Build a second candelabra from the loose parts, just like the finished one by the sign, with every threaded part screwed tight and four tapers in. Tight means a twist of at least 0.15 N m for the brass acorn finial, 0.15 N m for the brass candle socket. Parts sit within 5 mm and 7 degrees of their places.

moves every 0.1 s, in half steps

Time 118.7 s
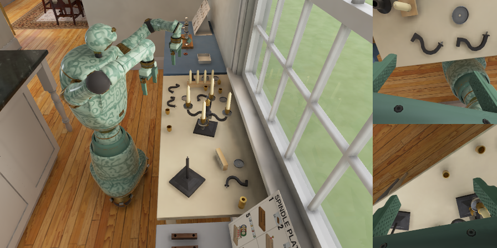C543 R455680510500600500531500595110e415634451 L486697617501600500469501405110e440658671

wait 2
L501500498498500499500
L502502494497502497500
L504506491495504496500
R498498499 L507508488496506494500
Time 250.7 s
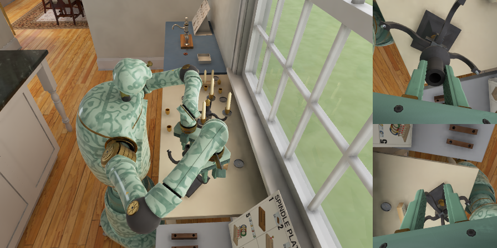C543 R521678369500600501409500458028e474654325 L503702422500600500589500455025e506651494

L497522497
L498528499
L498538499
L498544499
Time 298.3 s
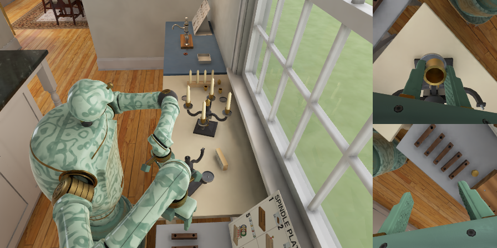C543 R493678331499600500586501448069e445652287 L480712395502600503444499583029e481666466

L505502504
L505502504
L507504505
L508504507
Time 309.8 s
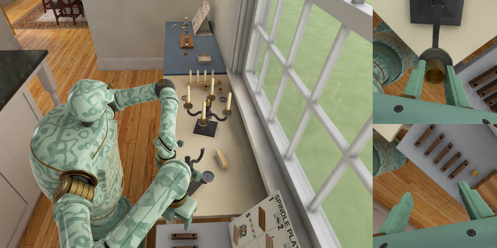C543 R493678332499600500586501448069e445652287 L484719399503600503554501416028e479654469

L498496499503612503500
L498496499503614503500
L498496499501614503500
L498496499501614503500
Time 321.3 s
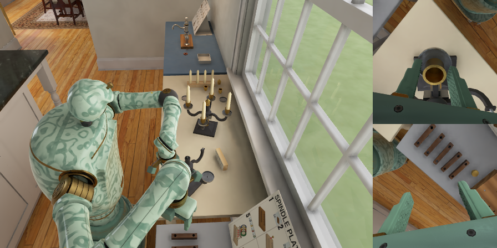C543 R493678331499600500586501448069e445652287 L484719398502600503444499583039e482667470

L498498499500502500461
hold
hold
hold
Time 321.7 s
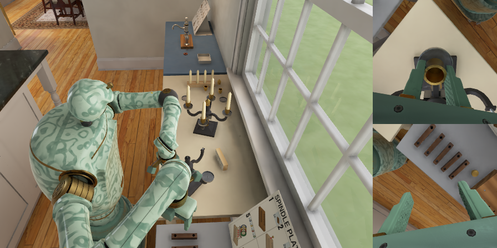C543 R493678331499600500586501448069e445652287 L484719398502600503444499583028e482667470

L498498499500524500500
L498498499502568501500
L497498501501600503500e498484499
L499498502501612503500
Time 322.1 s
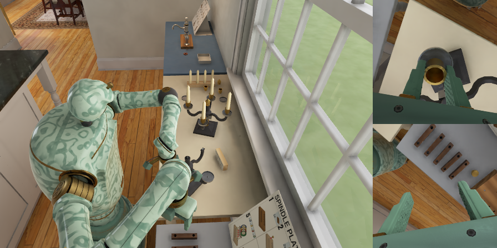C543 R493678332499600500586501448069e445652287 L484719398502600503483498599028e481665470

L500498500501612503500
L500498500502612501500
L498498499502612501500
L498498499501612503500
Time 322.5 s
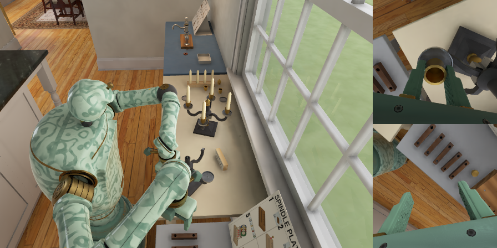C543 R493678331499600500586501448069e445652287 L484719398502600502562497579028e480660470

L500498500501612503500
L500498500501612503500
L500498500502598501500
L498498499502576501500
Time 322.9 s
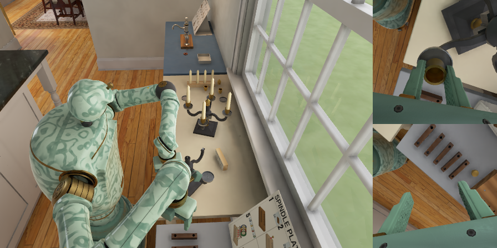C543 R493678331499600500586501448069e445652287 L484719398502600502599497511028e479656469

L498498499502560501500
L500498500502554501500
L500496500499552502500e500500500
L500496500499552502500
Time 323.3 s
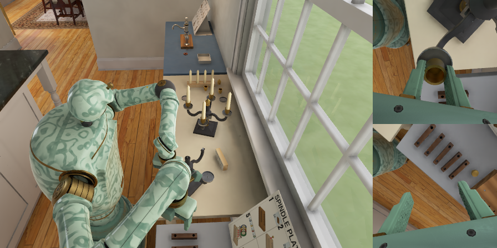C543 R493678331499600500586501448069e445652287 L484719398502600503595499470028e479655469

L500498500500554500500
L498498499502554501500
L498498499502546501500
L500498500500532500500
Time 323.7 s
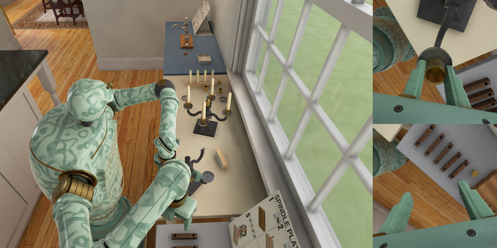C543 R493678332499600500586501448069e445652287 L484719398502600503578501437028e479654469

L500498500498522499500
L498500499500492500500
hold
L497498501
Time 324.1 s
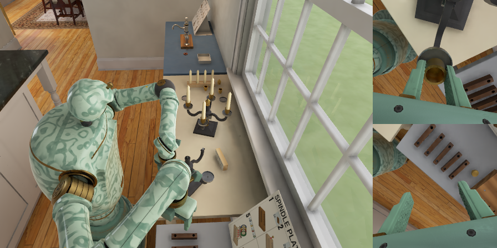C543 R493678331499600500586501448069e445652287 L484719398502600503577500436028e479654469

hold
hold
L497498501502506501500
L497498501502514501500
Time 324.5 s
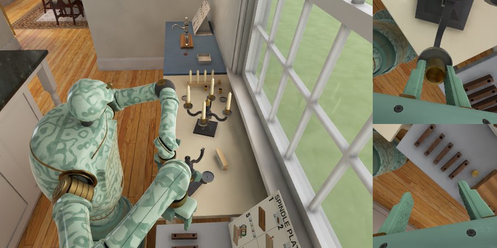C543 R493678331499600500586501448069e445652287 L484719398502600503576501435028e479654469

L500498500500518500500
L501498498500520500500
L501498498500516500500
L501500498499512497500
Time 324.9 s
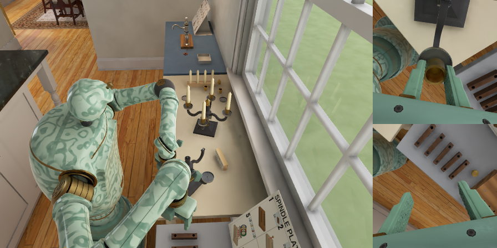C543 R493678332499600500586501448069e445652287 L483719399501600504568502427028e478653468

L501500498499510497500
L501498498498510499500
L503498499498510499500
hold
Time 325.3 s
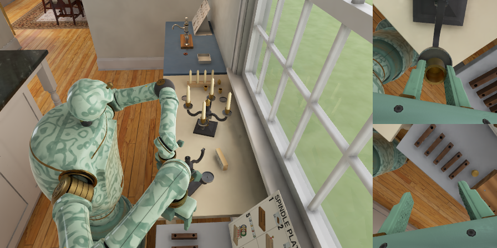C543 R493678332499600500586501448069e445652287 L483719399501600503564502423029e478653469

L500500500499506497500
hold
hold
hold
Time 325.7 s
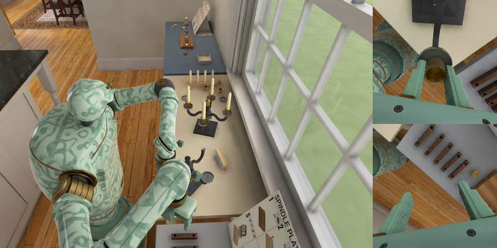C543 R493678332499600500586501448069e445652287 L483719399501600503563502422028e478653469

L503500499500502500516
hold
hold
hold
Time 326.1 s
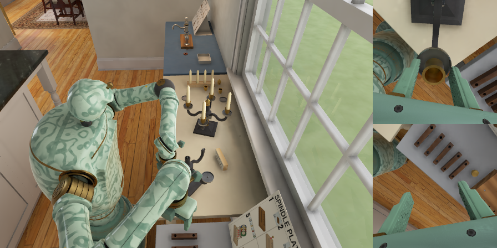C543 R493678331499600500586501448069e445652287 L484719398501600503562502422044e478653469

L497492501
L498484499
L499468504
L498450512
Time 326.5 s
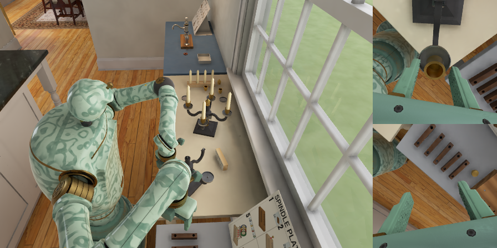C543 R493678331499600500586501448069e445652287 L484715399501600503562502422044e478651469

L496442533500498500503
L493446557500492500500
L492460583500480500500
L490476599500466500500
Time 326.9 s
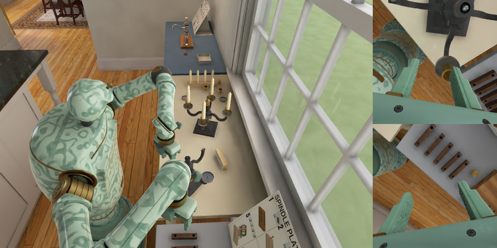C543 R493678331499600500586501448069e445652287 L483705413502600503570501429047e475645481

L490486608500452500500
L489492612500444500500
L488496613500438500500
L488498613500438500500
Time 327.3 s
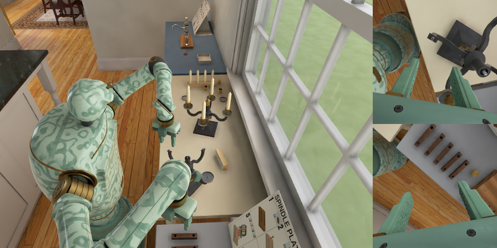C543 R493678331499600500586501448069e445652287 L481703436502600502593499463047e468645504

L488498613500438500500
L488498613500436500500
L489498612500436500500
L491500612502438501500
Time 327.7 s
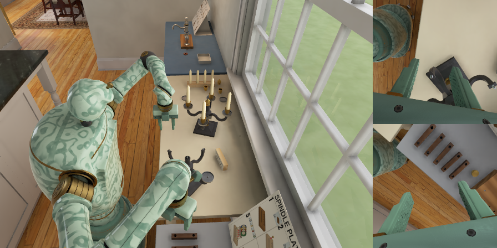C543 R493678332499600500586501448069e445652287 L479703460501600501600499508047e455649525

L490500614502438501500
L488500613502438501500
L489500612501438498500
L489500612501438498500
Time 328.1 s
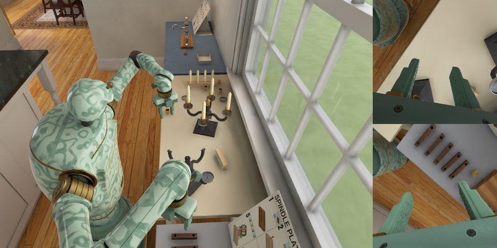C543 R493678332499600500586501448069e445652287 L477702483502600501586498551047e437655541

L488500613502436501500
L491502612502436501500
L491504612502438501500
L490506614502438501500
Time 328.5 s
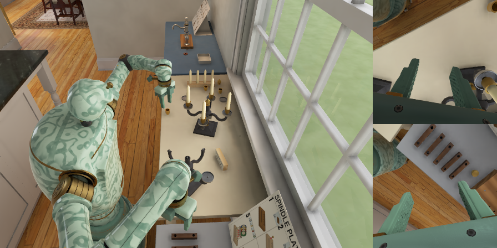C543 R493678332499600500586501448069e445652287 L475703507501600501555499583047e420665549

L490510614502438501500
L489516612502438501500
L490522610502438501500
L490528608502436501500
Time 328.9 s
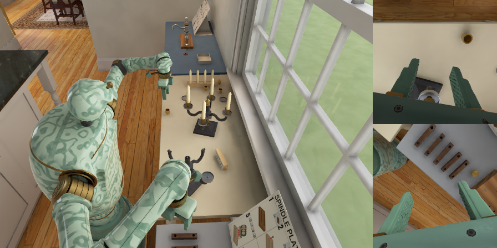C543 R493678332499600500586501448069e445652287 L473706530501600500513500599047e408674551

L492540604502436501500
L490552597502436501500
L492568583502440501500
L493584562502448501500e478528496
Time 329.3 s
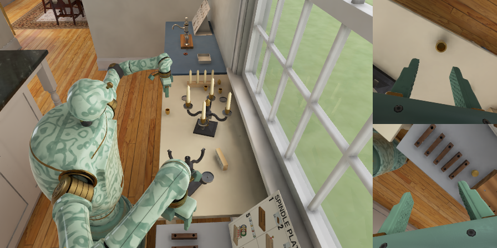C543 R493678332499600500586501448069e445652287 L472719549500600500469500595047e401680552

L496594539502460501500
L498594521502474501500
L496580509502486501500
L497558503
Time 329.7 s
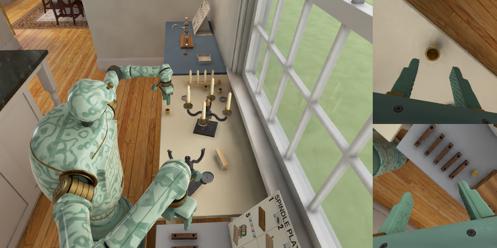C543 R493678332499600500586501448069e445652287 L472737553499600500453499588047e399683551

L500532500
L500512500
hold
hold
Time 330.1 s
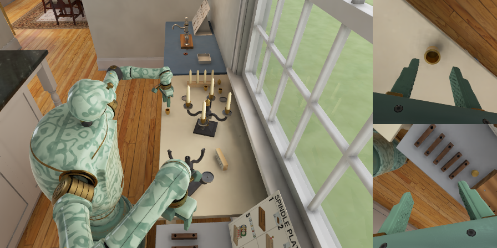C543 R493678332499600500586501448069e445652287 L472739553499600501453499588047e399683551

L500510500
L501522498
L501538498e504492501
L501550496e506488502
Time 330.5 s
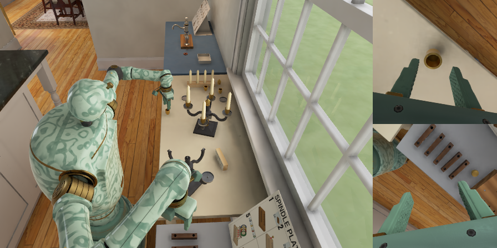C543 R493678332499600500586501448069e445652287 L472746553499600501454499589047e400683551

L501554498501500498500e507490503
L500548500
L500532500
L500516500
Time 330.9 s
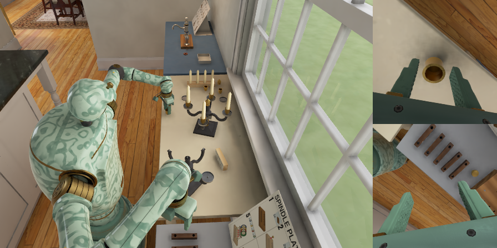C543 R493678332499600500586501448069e445652287 L472754552500600501454499589047e402681551

L500506500
L498502499
hold
hold
L500498500500500500460
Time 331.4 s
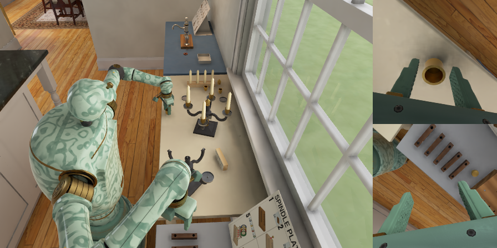C543 R493678332499600500586501448069e445652287 L472755552500600501454499589047e402681551

L500500500500500500460
L500500500500500500471
hold
L498498499
L498490499
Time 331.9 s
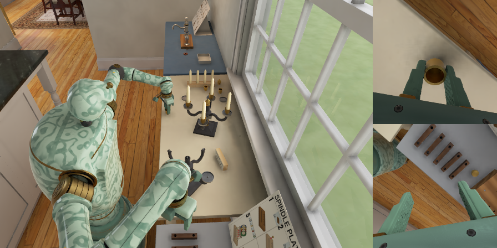C543 R493678332499600500586501448069e445652287 L472755552500600501454499589028e402681551

L500476500
L500454500
L500432500
L500412500
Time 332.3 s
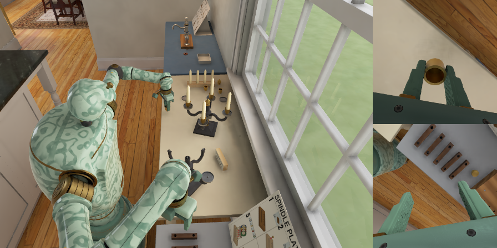C543 R493678332499600500586501448069e445652287 L472746552500600501454499589028e400681551

L501400496
L503396486
L508398475
L515406456499498502500
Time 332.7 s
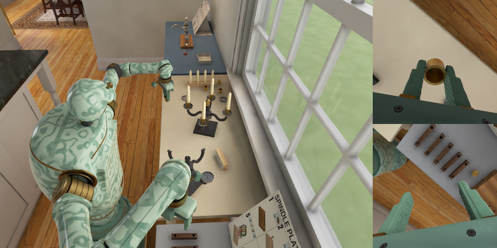C543 R493678332499600500586501448069e445652287 L473725550501600501453499588028e400679551

L522418438
L527434420501498503500
L529448408502498501500
L531460403500498500500
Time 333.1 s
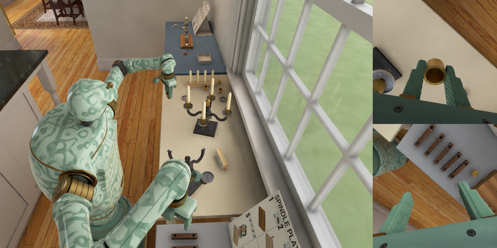C543 R493678332499600500586501448069e445652287 L478710534500600502452498588028e410674551

Re498500499 L533468399498498499500e564464490
L534476395497496501500
L533482393
L533490393500498500500
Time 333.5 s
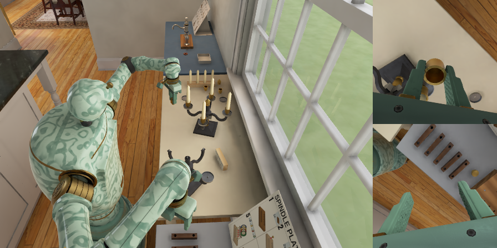C543 R493678332499600500586501448069e445652287 L485705512499600502450498587028e425667548

L534494395
L535496393500498500500
L533498393
L535498393498498499500
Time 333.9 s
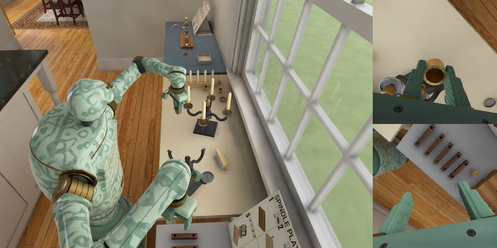C543 R493678332499600500586501448069e445652287 L492705490499600503449497586028e443663540

L535498393498496499500
L535500393e577486435
L534500391
L533500393498498499500
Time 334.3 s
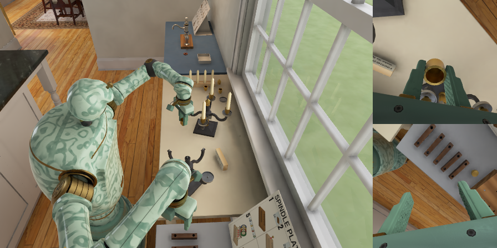C543 R493678332499600500586501448069e445652287 L499704467499600503447497585028e460660526

L533500393500496500500
L536500392
L536500392499498497500
L535502393499498497500
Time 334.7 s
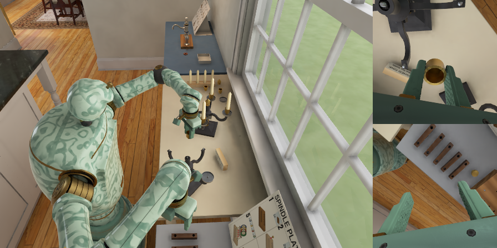C543 R493678331499600500586501448069e445652287 L506705445498600503446496584028e472659507

L535502393
L535502393499498497500
L535504393499496497500
L535506393
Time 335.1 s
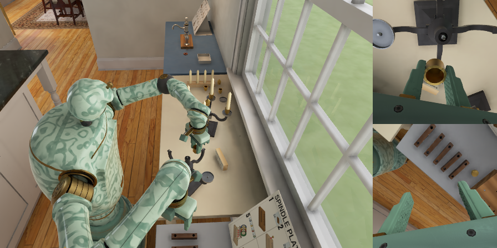C543 R493678331499600500586501448069e445652287 L513705422498600503444496583028e479659484

L534510395500498500500
L530520406
L527526420
L519526445
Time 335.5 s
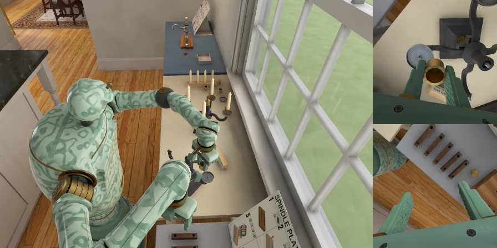C543 R493678331499600500586501448069e445652287 L519709402497600504443495582028e479661460

L512520468
L505512487
hold
hold
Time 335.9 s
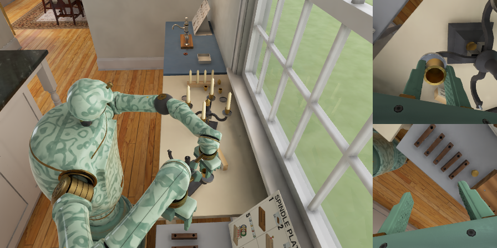C543 R493678331499600500586501448069e445652287 L521712398498600503443496582028e479663454

hold
hold
L502500501
L503500503
L505502504
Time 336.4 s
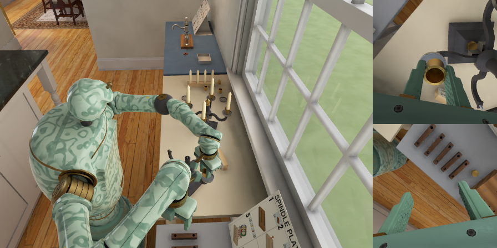C543 R493678331499600500586501448069e445652287 L521712398498600503443496582028e479663454

L504504506
L506504507498500499500
L508504507
L507502505
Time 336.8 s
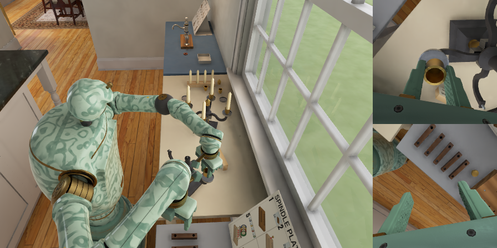C543 R493678331499600500586501448069e445652287 L523714399498600502443497582028e479664455

L507504505
L507504505
L504506506
L503506503
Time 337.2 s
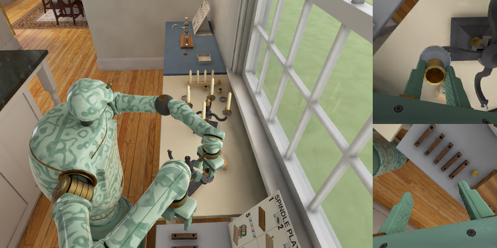C543 R493678331499600500586501448069e445652287 L524715400498600502443497582028e479665455

L501508503
L500510500
L499510502
L497510501
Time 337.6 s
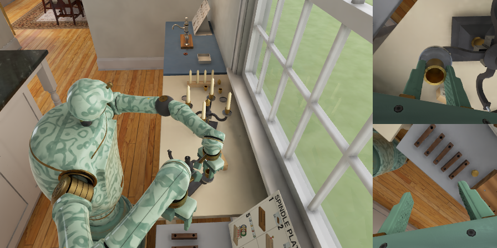C543 R493678331499600500586501448069e445652287 L525717401498600502443497582028e479666455

L497508501
L498508499
L500508500
hold
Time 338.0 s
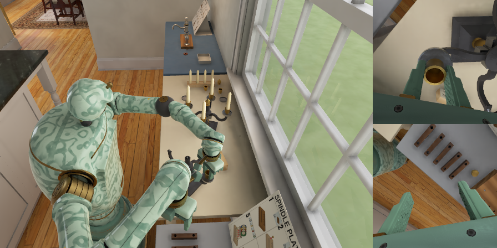C543 R493678331499600500586501448069e445652287 L525719401498600503443497582028e480667455

L499498502
hold
hold
hold
L498500499
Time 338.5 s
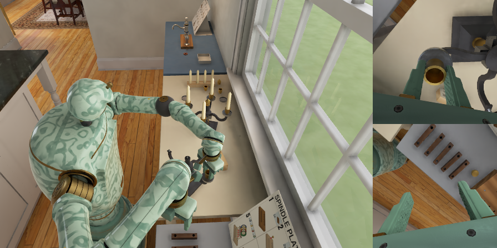C543 R493678331499600500586501448069e445652287 L525718401498600502443497582028e480667456

hold
hold
L497500501497528501500
L497500501497574503500
